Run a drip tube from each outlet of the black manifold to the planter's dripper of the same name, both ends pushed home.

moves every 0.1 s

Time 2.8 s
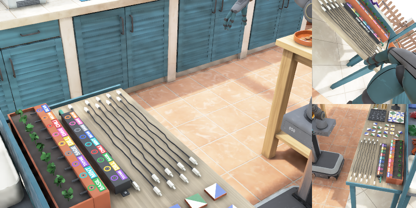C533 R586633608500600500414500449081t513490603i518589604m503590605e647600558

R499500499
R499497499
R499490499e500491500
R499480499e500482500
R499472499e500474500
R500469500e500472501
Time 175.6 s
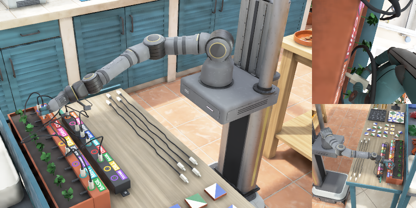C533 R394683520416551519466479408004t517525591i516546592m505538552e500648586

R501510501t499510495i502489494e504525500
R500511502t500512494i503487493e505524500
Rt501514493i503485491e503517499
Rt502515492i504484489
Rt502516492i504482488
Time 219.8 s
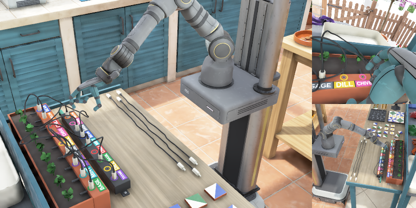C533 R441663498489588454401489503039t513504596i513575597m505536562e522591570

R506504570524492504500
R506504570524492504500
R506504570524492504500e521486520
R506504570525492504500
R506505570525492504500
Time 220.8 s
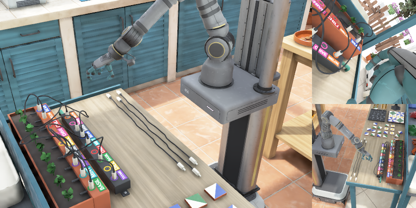C533 R445667557481597516405486471039t513504596i513575597m505536562e539580580

R506524563524493503500t501511494i501488494e498502515
R506536556523493503500t501511495i501488496
R505548547523492504500t501511498i501490499
R504554536523491505500t500504499i500495500
R502556526523491505500t500502500i500496500
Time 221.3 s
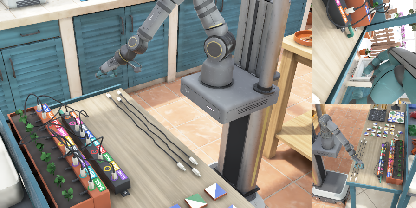C533 R448682580473586544409493458018t514517591i514560592m505536562e534584590

R502552518521492505500
R502544513519493504500t500501500
R502532509515495503500t501503500i500499500
R501518505t500501499i500497499
R500508502t501507498i502492497m500500498
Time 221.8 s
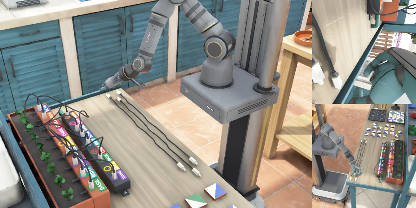C533 R448698586465571560414500450015t514519591i514558592m505536562e521596596

Rt500501500i500499500m501500500
Ri499502501m500500501
Ri499504501m500500501
R500500500
R499504501500499500500i500501500
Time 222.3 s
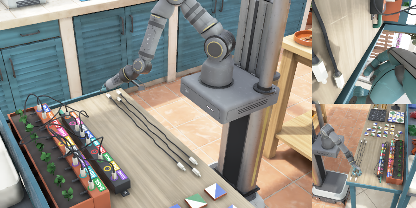C533 R448698586464571561414500449014t514521591i514557591m505536562e520596596

R498510503500498500500
R497516505500498500500
R496520505500497500500
R496522505500497500500
R497522504e491522515
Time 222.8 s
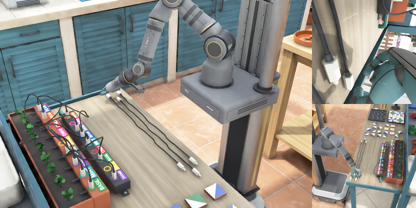C533 R447704588462571560415500447014t514521591i514558591m505536562e517601599

R498519503500498500500e495522521
R499513501t500502500i500498500e499522525
R500507501t501505500i501495500e502517523
R500504500e503513518
Ri501495500
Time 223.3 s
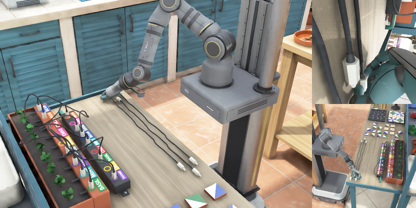C533 R447709589461570559416500445009t514524591i515555592m505536562e517609607

Ri501495500
Rt501502500
Rt500502500i500495500
Rt500503500i500495500
Rt501500500i500499500
R501501501t501503498i501495498m500500499
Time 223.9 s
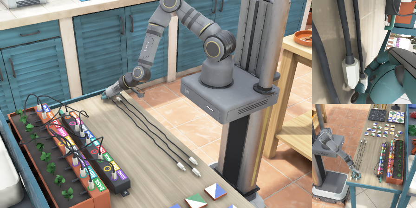C533 R446709588461570559416500445005t514526591i515551592m505536562e517610608

R501497501t502509495i502490494m500500498
R500489500498501499500t502515492i503485491m500500497
R499477498494502499500t502513493i503487492m500500497
R497467494489504498500t501509496i502491496m500500497
R495461490484506497500t500505498i501494498m500500497
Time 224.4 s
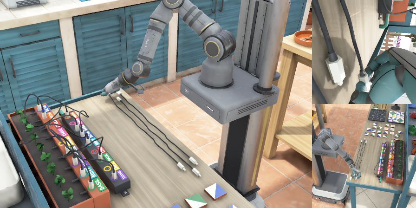C533 R446704588463574556415498447002t515528589i515549591m505536558e520605608

R492457486481507497500
R491456483478508497500m500500497
R490456480477508497500t500507497i500493497
R489457479476509496500
R489457478476509496500i501493497m500501498
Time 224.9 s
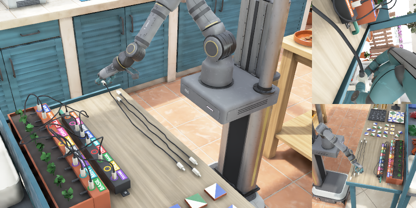C533 R443687581472589536410488459002t515528590i515549591m505536555e529593603

R489457479476509496500
R490460479478508496500
R491467481481506497500
R491473483485505498500
R492477485486505498500e505491481
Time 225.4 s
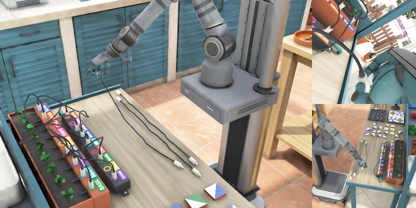C533 R440673572479597511405483473003t515528590i515549591m505537553e535585593

R489477481485506498500e501498497
R486477474482507498500e496506514
R483480466478508497500e490512520
R481484461477508496500
R480490458476508496500t501509496i502491495
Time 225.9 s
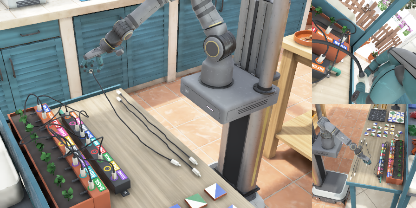C533 R434664561482598488403481486003t515528590i515549591m505537553e533587595

R480494456476508496500t501511495i502490494
R479498456476509497500t501512494i502488493
R479499456476509497500t502514493i503487492
R479500456476509497500t502515492i503486491
R480501456476508496500t502516492i501485490
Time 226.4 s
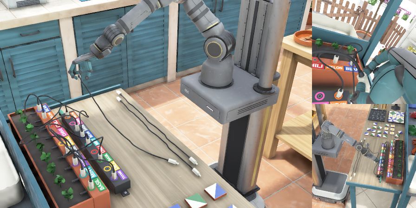C533 R426663542484590459401484504002t514528590i515548591m505537553e524592592

R481507458476508496500
R482516461476509496500
R485528468477509497500
R490538478478508497500
R494543489480508498500
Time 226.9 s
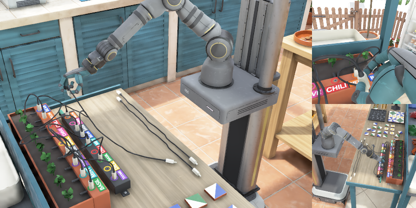C533 R419670526482573433402494519002t515529590i516549592m505537553e515598581

R497547496482507498500t502513493i502487491m500501499
R499547499487505498500t501509496i501491494
R500544500t501506498i501493496e483525490
R500537501
R500528501t501507497i501492496
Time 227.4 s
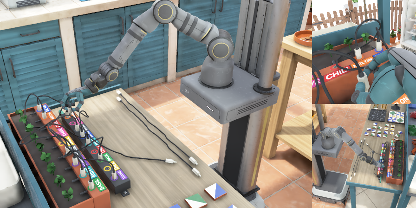C533 R419687525480561423403500526003t515528590i516549592m505538552e507608576

R500519501t501510495i501490495
R500510501500501500500t501511494i501489494
Rt502513494i502487493
Rt502515492i503486491
Rt502516491i503485490
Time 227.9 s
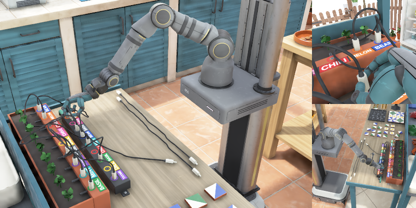C533 R419692525479561423404500526003t515528590i515548592m505538552e506610574

Rt502517491i504484490
R500501501499500501500
R501505501494500504500
R501509501490500507500
R501510502491500507500
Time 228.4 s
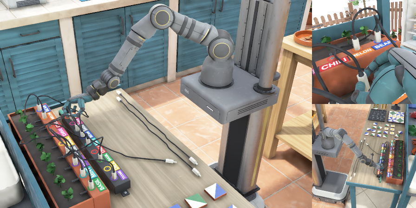C533 R419693525477557421403497526002t515529590i515548592m505538552e505612575

R500510502
R500509502
R500509502
R500510502
R500511502
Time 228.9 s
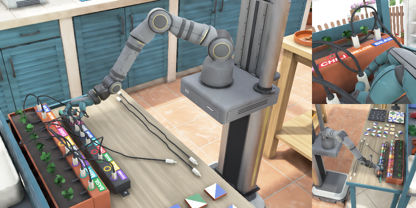C533 R419696524475553419404494526002t515529590i515548592m505538552e503616575

R501512502
R502513502
hold
hold
hold
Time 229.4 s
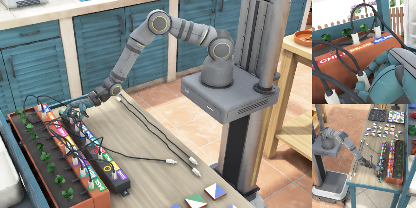C533 R419697524474552419404493526002t515529590i515549592m505538552e503617575

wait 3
R501505503
R501503503t501511495i503489493m500499503
R501502503t500502498i501499497m500498506
R501500503t499496500i499505499m500498509
R500496503499502497500t499495501i499506500
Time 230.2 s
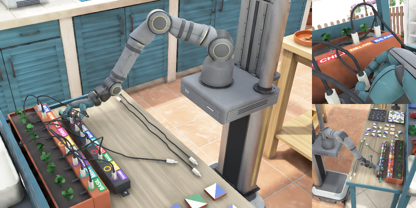C533 R419697524475553419404494526003t515528590i515550591m505536558e503617575

R499491503500503495500t499495501i499506500m500500505
R498487503501503494500t500497501
R498486503501503495500t500499500
R498488502501502496500i499503500
R498491502t500501500m500501500
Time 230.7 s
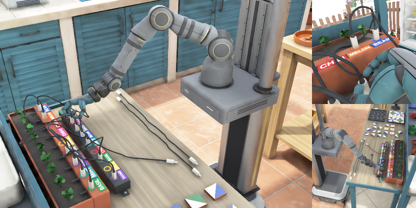C533 R419694525475556421404499529010t515524591i515556591m505536563e505612575

Ri499501500
hold
Ri500499500
Ri500498500
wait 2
R501499499t500504500i501495500
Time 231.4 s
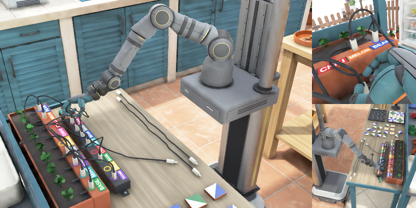C533 R419693525476556421404500529009t515525591i514555591m505537562e505611575

hold
R501500498i501495500
R500501499i500495500
R500503499t500501500i500497500
R500504500t500501500
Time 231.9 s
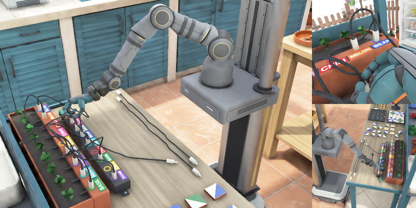C533 R419693524476556421404500529002t515528591i515548592m505537562e505611574

R500506500
R499507501t500504498i501495498m500500499
R500510501t501511494i502488494m500500497
R500512501t502517489i504483489
R500515501i503485490m500500497
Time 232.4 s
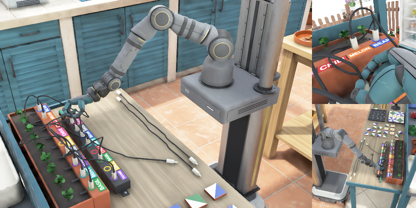C533 R419694524475555421404499529000t517531589i517546590m505537559e505613574

R501516500t500515492i502486492m500500497
R502518499t500512494i502488493
R502517500t500510496i502489495m500500497
R502517500t500509497i502490496
Rt499508497i501491496m500500498
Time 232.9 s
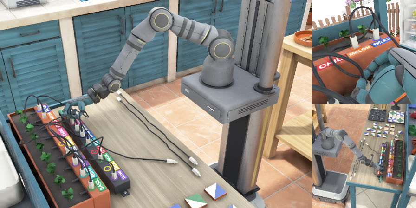C533 R418695524474555421404497529000t516532588i516545590m505537555e504614574

Rt500508497m500500498
Ri501492497
Ri500491496m500501498
Rt499510496i500489495
Rt499511496
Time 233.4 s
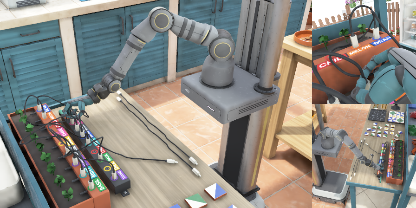C533 R418695524475555421404498529000t517532587i517545589m505538553e504614574

Ri501488494
hold
R502514501i502489495
R501508501t499506498i500495498m500500502
R501501503t498496503i499506502m500498506
R503496509t498490503i498513502m500500507
R505490516t499495503i499508503m500500505
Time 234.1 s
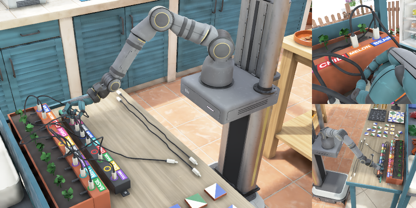C533 R419695525476556421404499529001t516529589i516549590m505536557e505613574

R506478523t498490502i498512502m500501507
R507465529499500500500t498489500i497516500
R508453532498496502500t498485500i497522498m499501506
R509446532498492504500t499484506i497526503e524469530
R514443525498486507500t499488506i499513505m500500499
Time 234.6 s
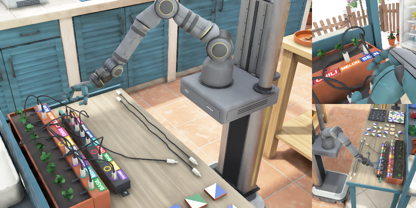C533 R422681535477555420403498526033t513511592i512575592m505537565e511603583

R520444516499483508500i501501505
R532455501499480509500i501494503m500499497
R543468486500478509500i501494501
R549483473501477509500
R552494464502476509500
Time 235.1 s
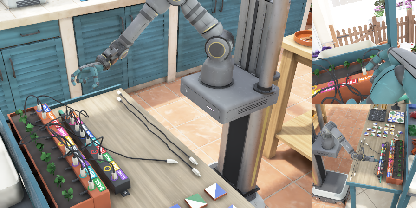C533 R435664535493553415401486500039t512504597i513575597m505536562e521593588

R552500460502476508500
R552503459503476508500
R551504459504476507500
R551504459505477506500
R551504458506477505500
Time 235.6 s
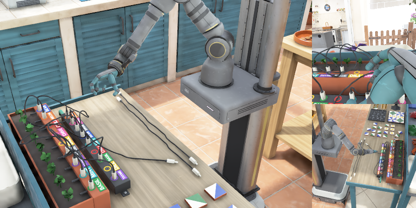C533 R457665519514557419408477468039t512504597i513574597m505536562e524590585

R551504458507477505500
R551503458508476504500
R551504459508476503500
R551504459509477502500
R551506459509477501500e503498484
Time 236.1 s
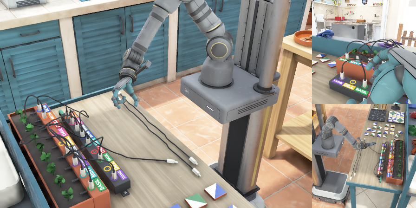C533 R478667502534567434425477438039t512504597i513574597m505536562e526587578

R550510459510478500500e498502483
R547518461510478499500t500503496i500496496
R542529464510478497500t501508494i501491495
R537540468510478496500t501512494i501488495
R530550473510478495500t501510497i501490498
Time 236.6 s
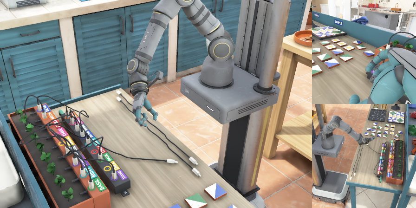C533 R497675487553573457448488415028t513511592i514566592m505536562e522591570

R523556478510478495500t501507499
R517556483510479495500i500495500
R514552486509480494500t500501500
R511543490508483494500
R508533492507486495500t500502500
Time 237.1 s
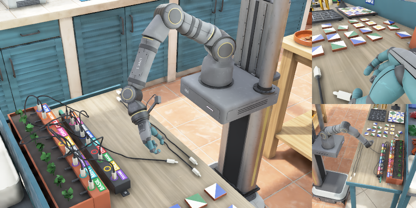C533 R505697480568572485474503403017t514517591i514558592m505536562e511607556

R505520496t500501499i500498499
R502510498t501508498i502491497m500500498
Rt500502499i500498499m501500500
Rt501508498i501494498m500500499
Rt500499501i499505502m500500501
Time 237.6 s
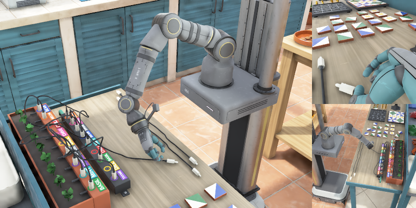C533 R507702480570571493482508402009t514523589i515553590m505536561e510612551

Rt500498501
R502501501
R506505500
R510509500500501499500
R514512499500502499500e497504503
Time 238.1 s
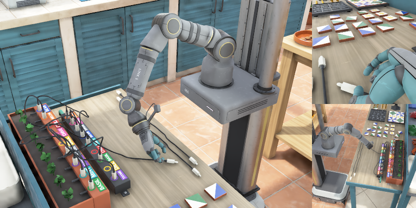C533 R508703479570571492481508402013t514521590i514558592m505536562e510612551

R515514500500502500500e496505504
R514516500500502500500
R510515500
R506512500500501500500i500499500
R502508500t500505500i500495500
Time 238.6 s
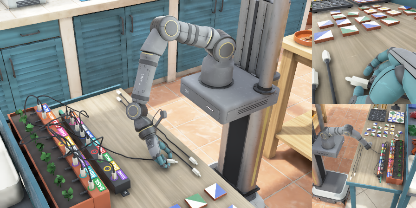C533 R513709479571570491479508403013t514521590i514558592m505536562e508615552

hold
R500504501i501495500
R500503501t500498500i501495500
hold
Ri500496501
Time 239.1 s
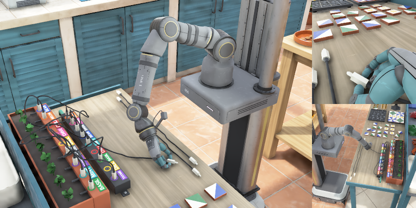C533 R513710479570571490479508403008t514523591i516551591m505536562e508615551

Ri500496501
Ri500496501
R500501502i500495501
R498497502t500503499i500498499
R496492503500500501500t501510497i501494496m500500498
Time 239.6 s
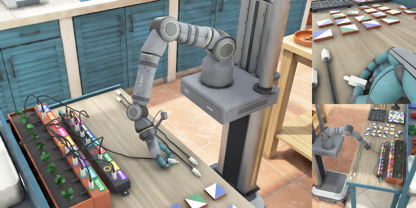C533 R513710479570571490479508403007t514522591i516546592m505536562e508615551

R492482504499500505500t501516493i502489491m500500497
R489473505497500509500t501512495i502491494
R485464505496500514500t502512495i502489495m500500497
R482459505494500518500i502489494
R481455504494500521500t502509496i502491495m500500497e519462521
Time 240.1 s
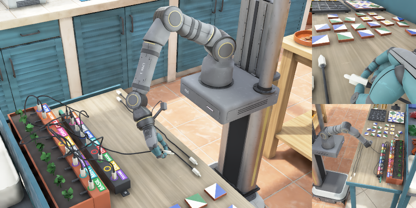C533 R508700480560579487478501402003t514525591i516546592m505536558e512605555

R480455504494501522500t501507497i502493496
R480455503494501523500m500500497
R479456503493501523500
R479456503494501524500t501507496m500500498
R479456503494502523500
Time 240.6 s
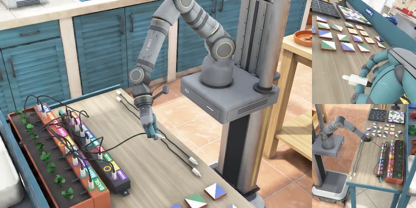C533 R499682481532592479479485403003t514525591i518546592m505536554e522591564

R477457503494502523500
R474459503494503523500t502507496m500501499
R469464504494503523500
R464470505495504524500e510493515
R459479506495504524500e500500516
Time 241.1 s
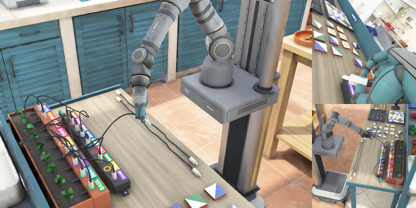C533 R487666482500596471482471406004t514525591i518546592m505537553e531584569

R455486507495505524500e491505517
R454493508495505523500t503508496i499491495e485509516
R453496508495505523500t503510495i500490494e483511512
R453499508496506523500t503511494i500489493
R452499508497507524500t503513493i502487492
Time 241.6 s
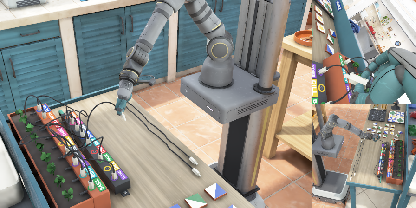C533 R470663485471589466487461409004t515525591i515546592m505537553e526587575

R452499508498508524500t502515492i503486491
R451499509499509524500t502516491i503485490
R451499509500510523500
R452499508502511523500
R452498508505511522500
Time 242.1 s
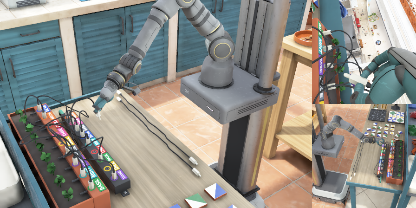C533 R448662488438573470490455411004t515526591i516546592m505537553e523590568

R452498507508512520500
R452499507512512517500
R452499507515512513500
R452499506519510508500
R452500506521508504500
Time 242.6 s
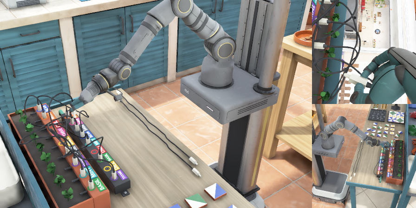C533 R428661492420560492485467407004t515526591i516546592m505537553e520595559

R454505506522505500500
R457513506522504497500
R465524505520502496500
R475534504516501495500
R485538503510500497500
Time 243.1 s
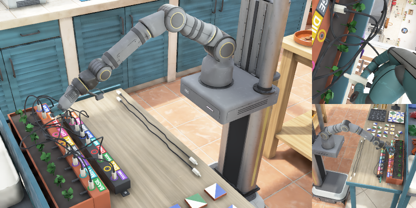C533 R412668494422561513480496402004t515526591i516546592m505537553e513606552

R493537502
R498531501t501511494i502488493m500501499
R500523500t500507497i501493496
R500514500
hold
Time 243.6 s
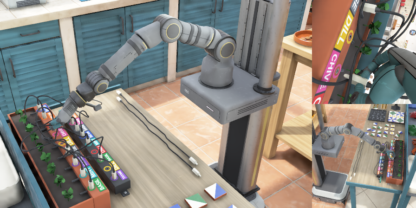C533 R410680495423562516480500402004t515525591i516546592m505538552e510614549

hold
R500500501
hold
hold
hold
R500502499501500497500
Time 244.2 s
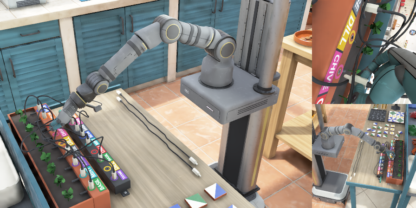C533 R410680495423562516480500402004t515525591i516546592m505538552e510614549

R501504498502500495500
R500506498t501508496i502491496
R500505499
R500506500
R500507501t501509496i498491495
